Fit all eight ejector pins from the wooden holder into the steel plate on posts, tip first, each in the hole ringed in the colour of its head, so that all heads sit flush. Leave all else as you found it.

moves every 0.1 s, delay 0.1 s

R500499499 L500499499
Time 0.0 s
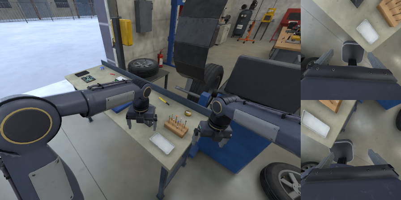C538 R562626327500600500600500492110e579541255 L488621346500600500600500492110e441543287

B502502504
B508509516
R498500500 B515518531
L496501501 B521526545
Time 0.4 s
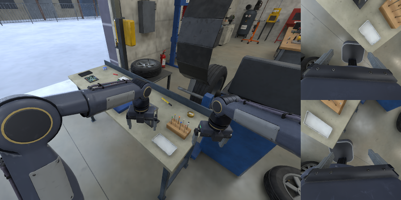C538 R562626327500600500600501492110e578541256 L488621346499600500600501492110e440543288

B525532557
B529538566
B531540569
B532541570
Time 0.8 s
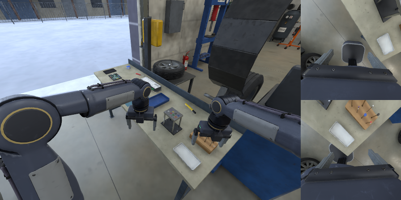C538 R562626327500600500600500492110e579541255 L488622346500600500600500492110e440543287

B530538567
B527535561
B522528550
B516520536
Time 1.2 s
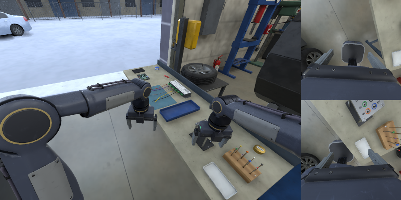C538 R563626326500600500600500492110e580541254 L489622345500600500600500492110e442542286

B510512522
hold
hold
hold
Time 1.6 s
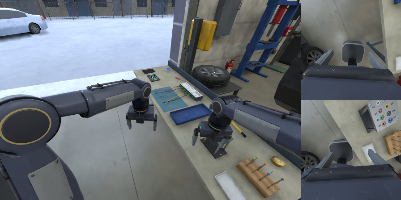C538 R562626326500600500600500492110e579541254 L488621345500600500600500492110e441542286

hold
hold
hold
hold
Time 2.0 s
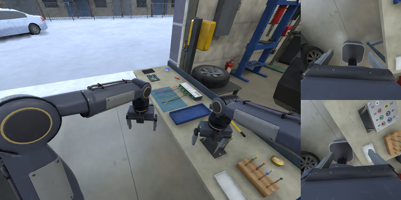C538 R562626327500600500600500492110e579541255 L488622346500600500600500492110e441543287

R507499498500498500460
R517499496500496500460
R531500493500496500460
R541500491500496500500
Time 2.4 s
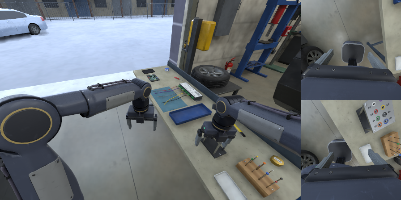C538 R570626325500600500600500496107e580541252 L488622346500600500600500492110e441543287

R546499491500495500460
R549499491500495500460
R550500490500496499460
R548500490500496499460
